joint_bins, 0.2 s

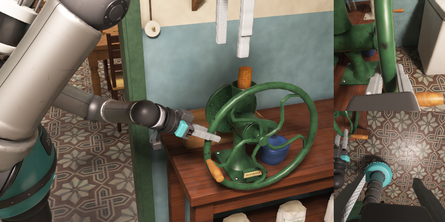R joints 143 6 -136 40 -31 111 -157, 442 -108 584, 0 0 -100, 0 -100 0, 80. L joints 37 36 -53 122 -1 -82 61, 510 115 244, 87 5 -50, 5 -100 -2, 20. Torso joints 330. Camera 195 -621 743, 21 86 -46, 97 -25 -3

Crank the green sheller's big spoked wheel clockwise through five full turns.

128 128 128 128 128 128 128 255 142 123 134 124 146 117 117 0 128
